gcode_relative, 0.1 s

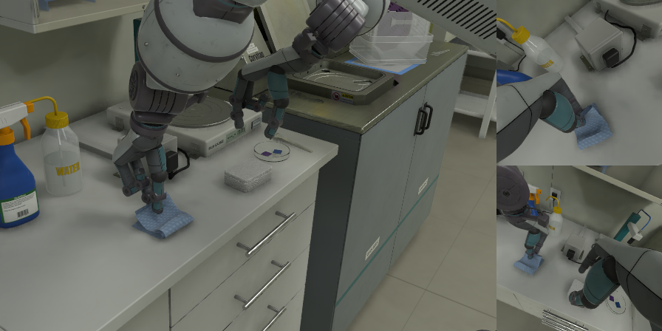R 621 156 161, 2 21 -98, 100 -8 1, 31, tips 21 22 154, 22 93 155, 9 54 93. L 734 347 38, -29 3 -95, -95 9 30, 0, tips 21 -46 154, 25 -64 155, 9 -56 79. Camera 166 1067 594, 40 -79 -46, -88 -48 5

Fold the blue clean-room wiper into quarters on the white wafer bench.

T1 G91 G1 X0.0 Y0.1 Z0.0
T2 G91 G1 X0.0 Y0.1 Z0.0 A0.0 B0.3 C0.0 S0.0
